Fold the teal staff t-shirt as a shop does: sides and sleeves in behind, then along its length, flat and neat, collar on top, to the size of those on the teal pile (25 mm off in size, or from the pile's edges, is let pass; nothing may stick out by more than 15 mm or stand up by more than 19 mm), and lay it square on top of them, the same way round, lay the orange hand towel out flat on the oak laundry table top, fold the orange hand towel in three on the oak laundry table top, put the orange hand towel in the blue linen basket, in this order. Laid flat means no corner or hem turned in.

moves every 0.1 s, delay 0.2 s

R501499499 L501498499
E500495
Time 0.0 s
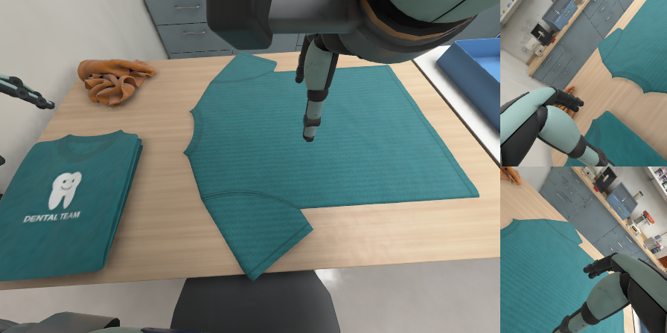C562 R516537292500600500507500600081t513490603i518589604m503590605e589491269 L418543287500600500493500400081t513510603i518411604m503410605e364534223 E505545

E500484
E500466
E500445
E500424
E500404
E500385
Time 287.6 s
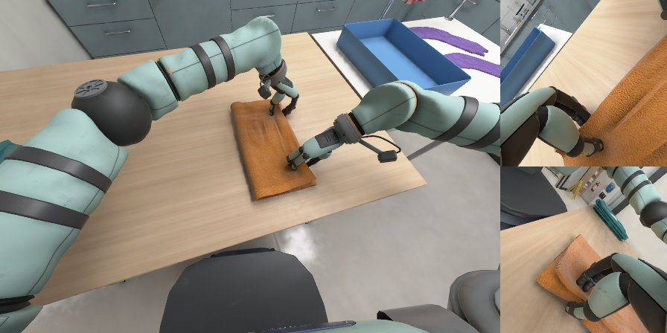C563 R534593298487599498404487476026t512521605i518559606m503559605e623543270 L524593343488599497404487476028t512484605i518444605m504444605e451547293 E494546

Rt500506500i500491499m500496500 L499501499t501499500i500506500m500505500
Rt501506500i500497499m500499500 Li500506500m500505500
Rt501507499m500500499 Li500506500m500505500
Rt501508499 Li500507499m499506499
Rt501508499 L499501499i500507499m499506499
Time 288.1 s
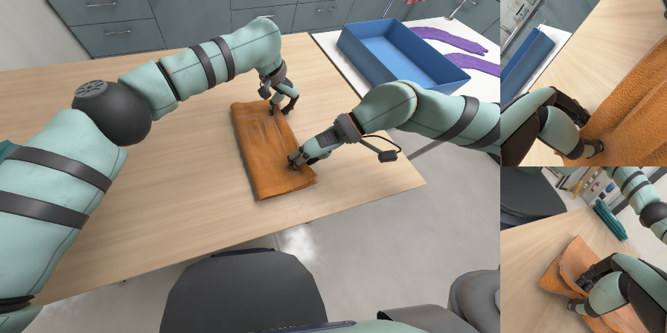C563 R534593298487599498404487476019t512525605i518556606m503557606e623543270 L524594343488599497404487476022t512485604i518451606m504451606e451548293 E494546

R500500499 Li500507499m500506500
Rt501507497i500493498m500497499 Li500506499m500505500
R499501499t503519493i499485496m500493498 Li500506498m500506500
Rt504528486i499478492m500489496 Lt501490499i499505498m500503498
R500501499t505529485i499477491m500489496 Lt502478496i498512495m501506496
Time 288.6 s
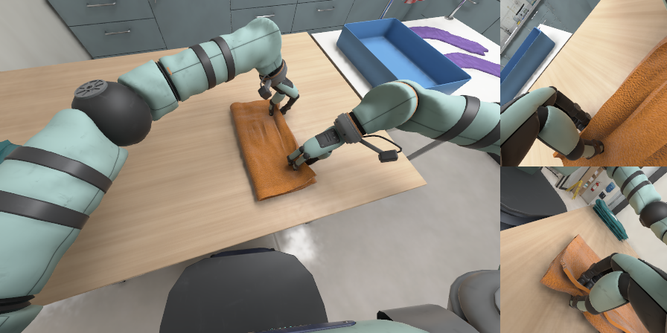C563 R535593298488599498404487476016t512529605i518557606m503558605e623543270 L524593342488599497404487476017t512487604i518457606m503457606e451548293 E494546

Lt503467490i497518491m501509494
Lt504465488i497520489m501509494
L499502500t504465488i498519489m500509496
Lt504465487
Lm500509496
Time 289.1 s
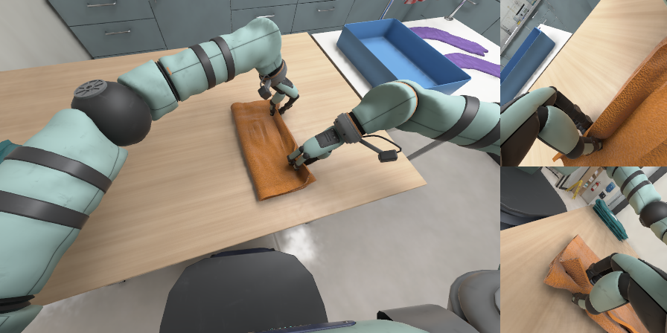C563 R535593298488599498404487476008t512535603i519555606m503556605e623543270 L524593343488599497404487476008t512483604i517463604m505463603e451548293 E494546

Lt504464487i497519489
R500501499 L499501500m501509495
Lt504464486
Lt504463486
hold
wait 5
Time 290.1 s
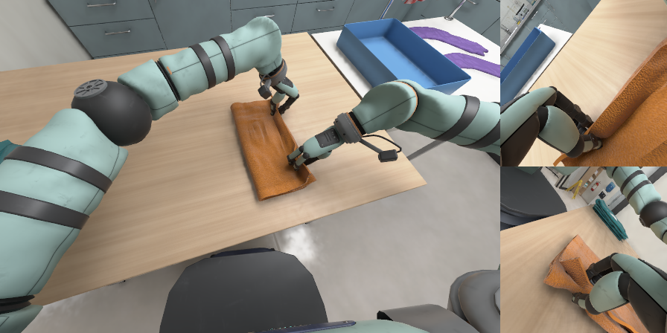C563 R534593298488599498404487476008t512535603i519555606m503556605e623543270 L524593343488599497404487476006t512482605i518462604m503464604e451547293 E494546

L499502499
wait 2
R500499499 L499500500
R500497499 L499498500
R499494499500500499500 L498495499500500499500
R498491498 L497492499
R497489498500500498500 L496489498500500498500
R496487498 L496487498
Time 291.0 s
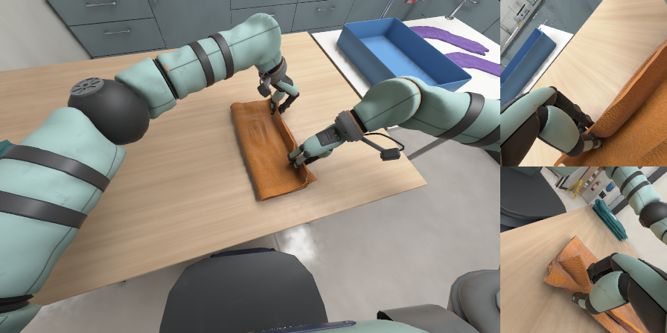C563 R534591298488599498404488476007t512535603i519554606m503556605e623542269 L523592342488599497404488476005t513481605i518462604m503464604e450547293 E494546

R495485497 L495485498
R494483497500500499500 L495484497501501499500
R494483498500500498500 L494484497501500498500
R493483498500499498500 L493483498500500498500
R491483497500500498500 L492483498500500498500
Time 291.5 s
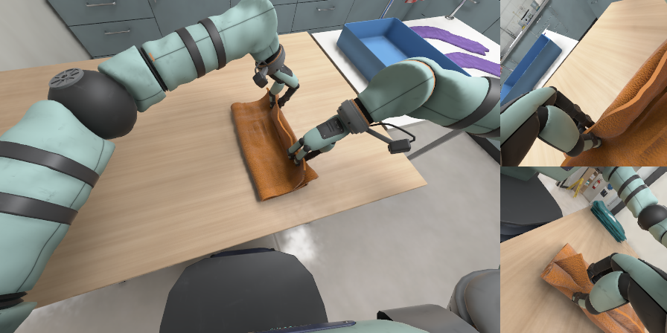C563 R532583297491600498403491477007t512535603i519554606m503556605e622540271 L521585342490600498403490477005t513480605i518461604m503464604e446544293 E494546

R490483497501500498500 L491484498500500498500
R489484497501500498500 L490484496500500498500
R488484496500500497500 L489484496501500498500
R488484496500500497500 L488484497501500497500
R487485496501500498500 L488485497500500497500
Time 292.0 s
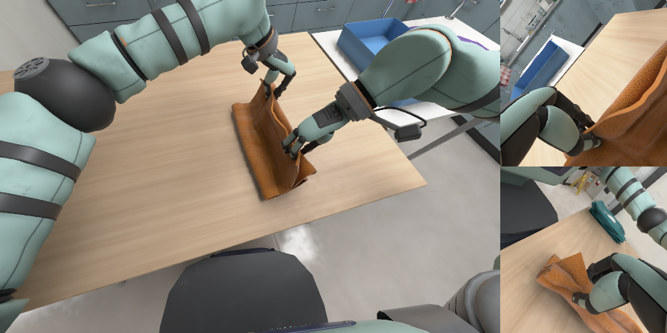C563 R527575296495600499403495476007t512535603i519553605m503556605e618537276 L517576341494600498403494476005t513480605i518461604m503464604e440541293 E494546

R487485496501500498500 L488485496500500498500
R487485496 L487485496500500498500
R487485496500500499500 L487485496500500498500
R487485497500500499500 L487486497500500498500
R487485497 L487486497
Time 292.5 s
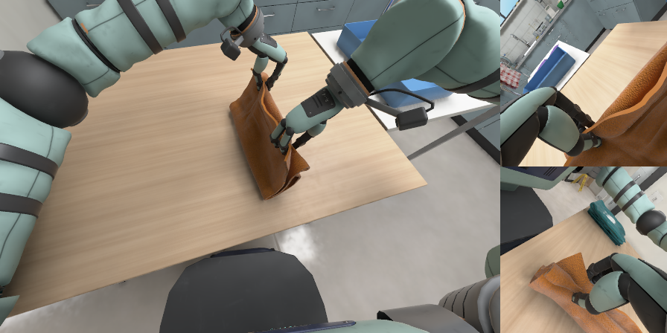C563 R521567295500600500403499476007t512535603i519553605m503555604e612535282 L511568339499600499403499476005t513480605i518461605m503464604e432539293 E494546

R487485497 L488485497
R487485497 L488485497
R487485496 L487485497
R487485497 L487485497
R487485498 L487486497
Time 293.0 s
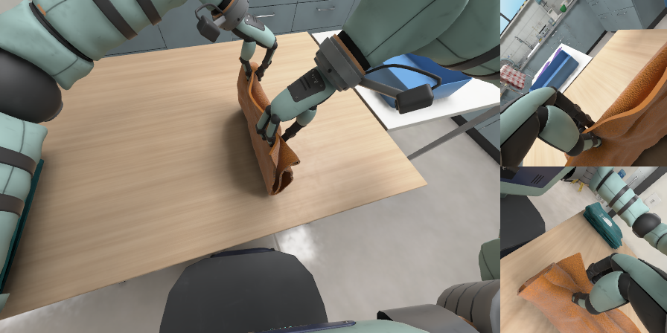C563 R514559294500600500403500477007t512535603i519553605m503555604e606532288 L504561338500600500403500476005t513480605i518461605m503464604e426535291 E494546

R487486498 L488486498
R487487498 L488486498500501500500e495492498
R487487499500501500500 L488486498
R486487499500502500500 L488486499500502500500
R486487500501502500500 L488487500500502500500
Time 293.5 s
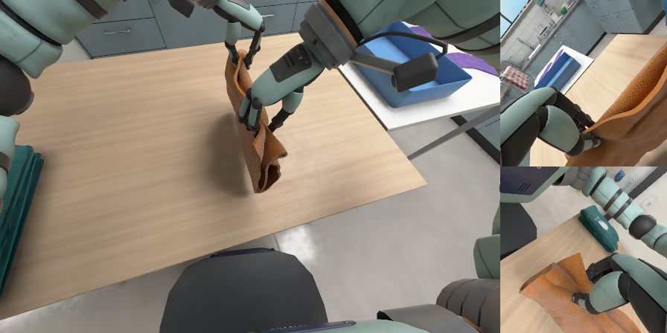C563 R507552293500600499403500477007t512535603i519553605m503555604e599529293 L498554338500600500403500477005t513480605i518461605m503464604e421531290 E494546

R486487501501502500500 L488487501500502500500
R486487502500502500500 L488487502500502500500
R486488502500502500500 L488487502500502500500
R486488503500502500500 L488486503500502500500
R486488503500502501500 L488487504501502500500
